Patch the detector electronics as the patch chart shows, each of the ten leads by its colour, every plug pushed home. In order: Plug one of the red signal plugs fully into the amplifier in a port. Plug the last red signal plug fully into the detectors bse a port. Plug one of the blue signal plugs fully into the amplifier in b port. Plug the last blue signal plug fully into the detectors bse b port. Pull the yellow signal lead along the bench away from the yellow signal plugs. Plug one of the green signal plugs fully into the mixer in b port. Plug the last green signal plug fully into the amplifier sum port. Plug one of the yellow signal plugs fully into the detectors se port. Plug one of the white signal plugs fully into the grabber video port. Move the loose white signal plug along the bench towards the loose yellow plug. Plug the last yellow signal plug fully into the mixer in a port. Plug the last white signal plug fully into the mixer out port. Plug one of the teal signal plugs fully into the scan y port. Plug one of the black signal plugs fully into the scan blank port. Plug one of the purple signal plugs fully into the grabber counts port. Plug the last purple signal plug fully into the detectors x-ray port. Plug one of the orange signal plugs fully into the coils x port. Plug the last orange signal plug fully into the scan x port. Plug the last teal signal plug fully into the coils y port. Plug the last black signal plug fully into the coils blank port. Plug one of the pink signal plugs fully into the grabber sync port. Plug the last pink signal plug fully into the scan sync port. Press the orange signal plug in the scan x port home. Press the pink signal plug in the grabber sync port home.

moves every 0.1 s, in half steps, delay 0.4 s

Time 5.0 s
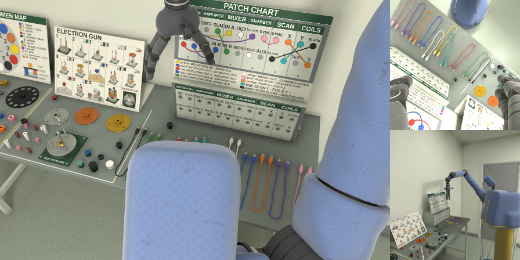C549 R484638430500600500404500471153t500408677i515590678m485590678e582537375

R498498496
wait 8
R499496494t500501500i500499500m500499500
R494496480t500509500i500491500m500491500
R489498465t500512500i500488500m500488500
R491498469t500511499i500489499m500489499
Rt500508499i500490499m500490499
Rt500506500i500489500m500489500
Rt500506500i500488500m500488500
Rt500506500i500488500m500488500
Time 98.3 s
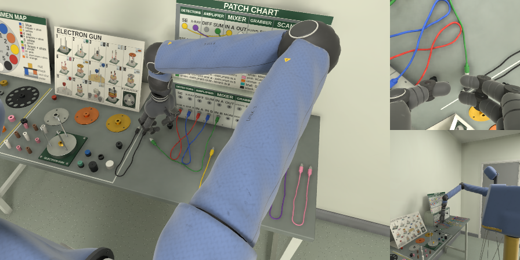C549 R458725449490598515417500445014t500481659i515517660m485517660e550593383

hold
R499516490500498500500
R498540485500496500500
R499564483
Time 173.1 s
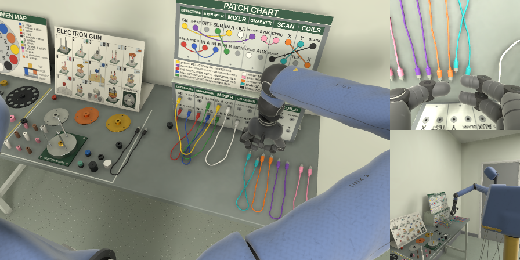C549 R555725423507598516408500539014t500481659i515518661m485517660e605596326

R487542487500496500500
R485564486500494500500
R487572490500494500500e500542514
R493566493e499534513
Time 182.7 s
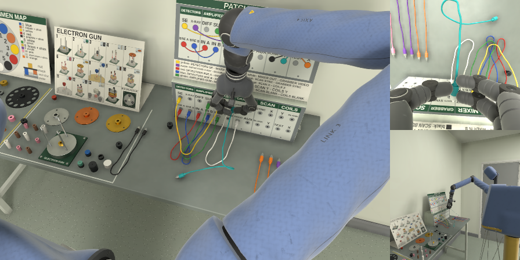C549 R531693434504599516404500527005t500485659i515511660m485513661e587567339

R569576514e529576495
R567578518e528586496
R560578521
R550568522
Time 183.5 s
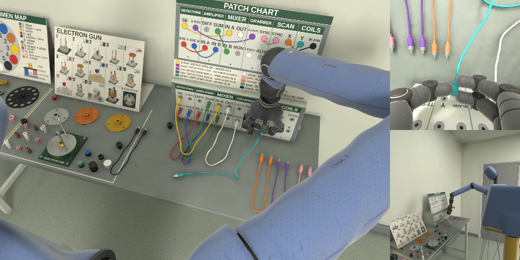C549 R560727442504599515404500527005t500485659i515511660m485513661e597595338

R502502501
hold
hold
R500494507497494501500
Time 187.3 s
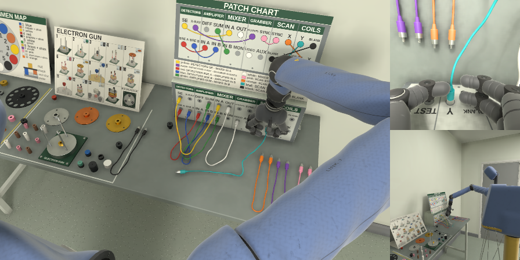C549 R563733447501599517404496529015t500480659i515518660m485518660e597601341

R496424481m500499500
R488412478e504460479
R463410484498500499500e495456492
R435418490e484460511
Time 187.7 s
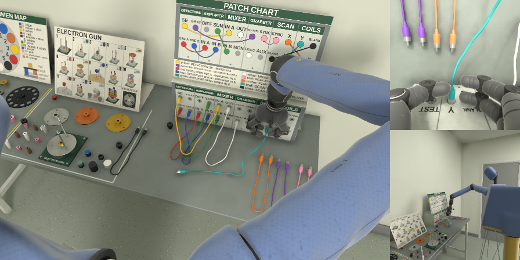C549 R563729445502598518404496529014t500481658i515518660m485518660e599598338

R408448504e471474536
R392476515498500499500e460486557
R385494522e451494571
R384498524498500499500e448496572
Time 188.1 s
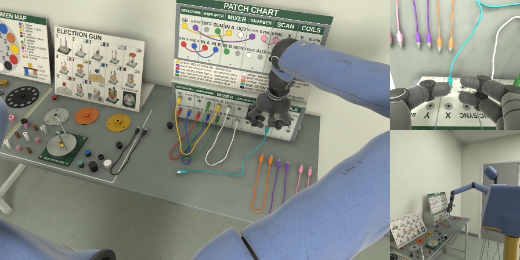C549 R559712441502598518404496528014t500481658i515518660m485517660e600590332

R386498521e447502570
R384498520e442500570
R386498521500500500500
R385498522
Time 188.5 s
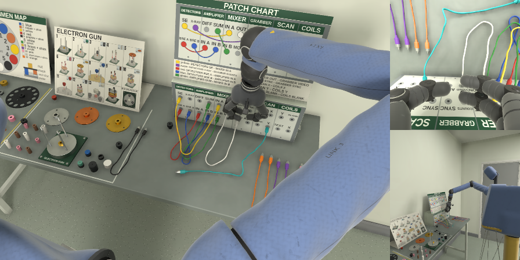C549 R534708445503598517404497529014t500481658i515518660m485517660e589584346

R384498524e432504568
R385498522501500498500e428502566
R383498521e424504566
R383498521e420506564
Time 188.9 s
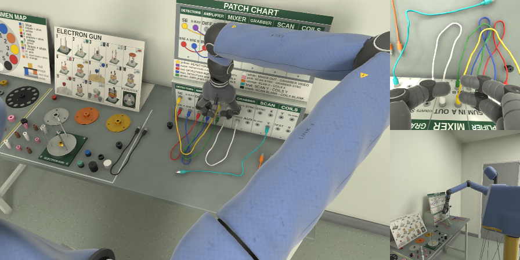C549 R510708450503599517404498529014t500481658i515518660m485517660e576584360

R385498522500500500500e418506560
R386500521e417512557
R383500521500500500500e411510556
R385498522
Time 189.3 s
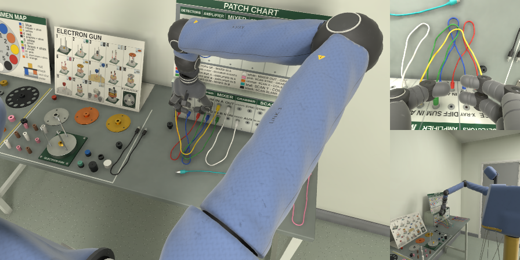C549 R489708454504598517404499529014t500481658i515518660m485517660e564583371

R387500522
R390510521501500498500
R397534521e409532544
R413560519e416542540
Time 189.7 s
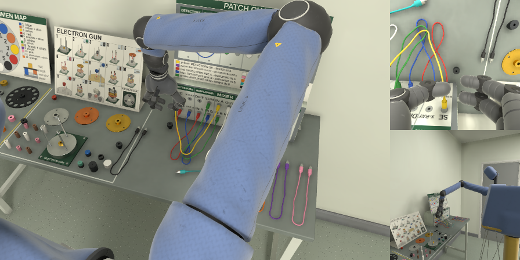C549 R465709459504599516404499529014t500481658i515518660m485517660e545584383

R440568512e443554531
R464564506e466552521
R486536503
hold
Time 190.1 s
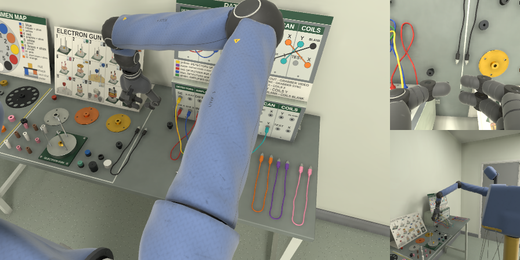C549 R442715464505599516404500529014t500481658i515518660m485517660e522590395

hold
hold
R490518486498500496500
R483540478498502492500
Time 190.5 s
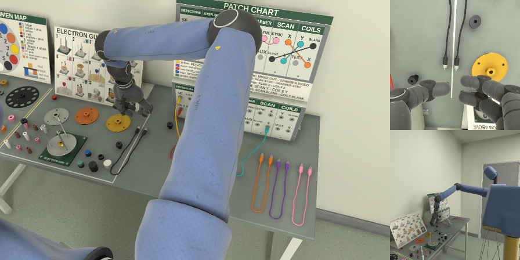C549 R437724465505599516404500529014t500481658i515518660m485517660e517596398

R480566476497502489500
R487576480498502492500
R490570486499500494500e471548513
R499552494e481532507
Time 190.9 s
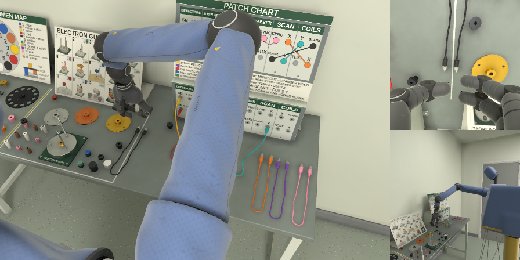C549 R435728463507598516404502529014t500481658i515518660m485517660e514599399

R498536496e487528506
R499528497
R496516500
R496508500
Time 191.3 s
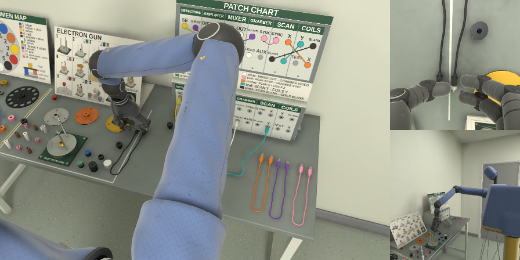C549 R434742461512598514405507530014t500481658i515518660m485517660e509606401

R496502500t500499501
hold
hold
Rt500498502
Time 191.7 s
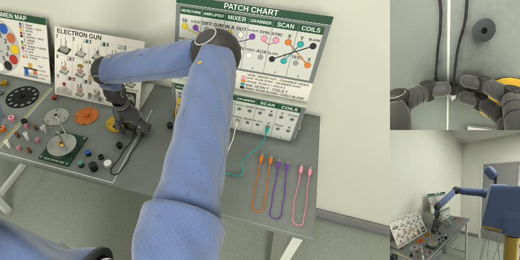C549 R434747460512598515405507530013t500482658i515518660m485517660e507610402

Rt500503502i500496500m500495500
Rt500504501i500495500
Rt500504501i500495500m500495500
Rt500500501i500495500m500498500
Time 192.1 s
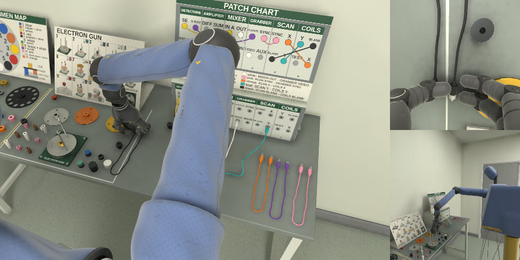C549 R434747461512598515405507530013t500482658i515518660m485517660e507610402

Rt500498500i500495500m500499499
Ri500495500
Ri500495500
Rt500501500i500500499m500498499
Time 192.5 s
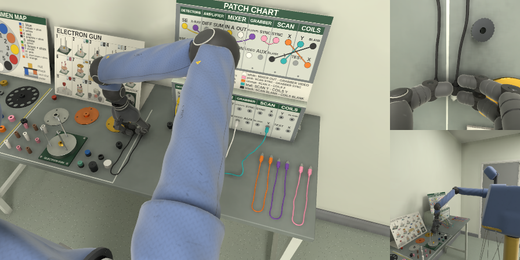C549 R434747461512598515405507530006t500485658i515513660m485514661e507610402

Rt500504499i500499498m500497498
Rt500505498i500497497m500495498
Rt500505498
hold
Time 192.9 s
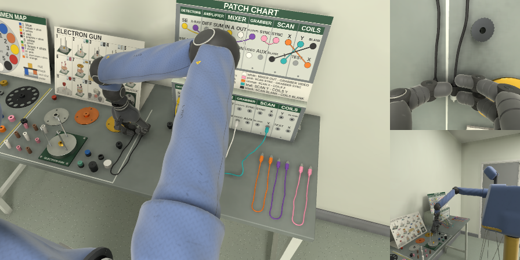C549 R434747461512598515405507530005t500484658i515509661m485513660e507610402

hold
R504496498
R510490495
R517474492
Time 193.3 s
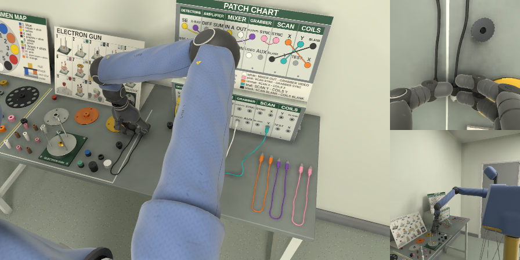C549 R434747461512598515405507530005t500484658i515510660m485513660e507610402

R520456491t500504498i500497498
R512434489t500504499i500497499m500496498
R503418483e514446490
R490404470t500504498e507436488
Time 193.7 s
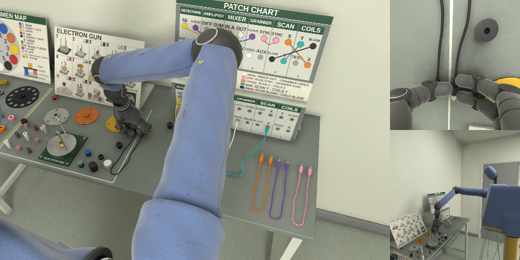C549 R436745460512598515405507530005t500484658i515510660m485513661e510609401

R484400457t500505498i500496498m500495498e508436486
R481398448t500505497e510438485
R483396452e506434483
R488394469t500506497m500494497
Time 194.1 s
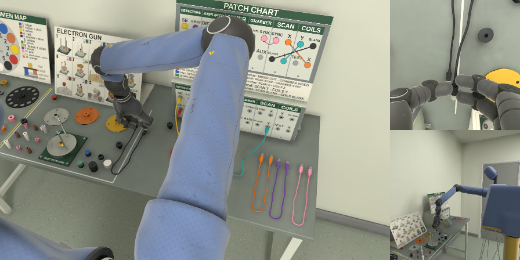C549 R438732457511598515405506530005t500485659i515510660m485513661e514601399

R498392492e504434479
R510396518e491404469
R521400542497498501500e473380460
R529406560e476406466
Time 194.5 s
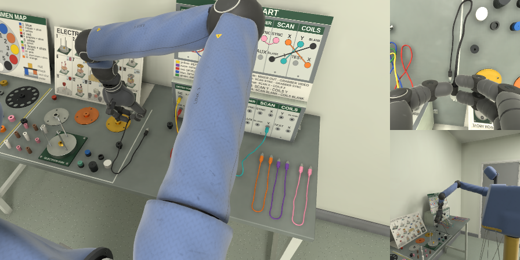C549 R434708448511598516405506530005t500485659i515510660m485513661e517582394

R532416567e489450479
R534418571t500504498m500495498e492468486
R531416564500498500500e490470486
R524406555e485466486
